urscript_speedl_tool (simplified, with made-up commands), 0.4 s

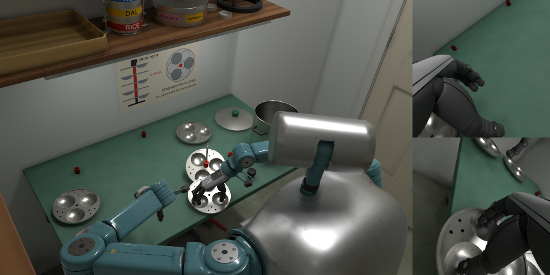R 76 1021 925, -2 100 0, -98 -1 -19, 70, tips 15 4 125, 21 88 125, 5 91 126. L -121 951 807, 11 99 11, 69 0 -72, 70, tips 15 -4 124, 21 -89 125, 4 -89 125. Base. Camera 1042, 4 62 78, 100 -6 0

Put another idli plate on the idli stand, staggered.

right: speedl(in_tool([0.042, 0.112, -0.001, 0.00, 0.00, 0.00]), a=5)
right: rq_move(61)
right: set_thumb([0.000, 0.000, 0.000])
right: set_index([0.000, 0.000, 0.000])
right: set_middle([-0.001, -0.003, -0.001])
left: speedl(in_tool([0.000, 0.000, 0.000, 0.00, 0.00, 0.00]), a=5)
left: rq_move(71)
left: set_thumb([0.000, 0.000, 0.000])
left: set_index([0.000, 0.000, 0.000])
left: set_middle([0.000, 0.000, 0.000])
set_base([0.000, 0.000, 0.000])
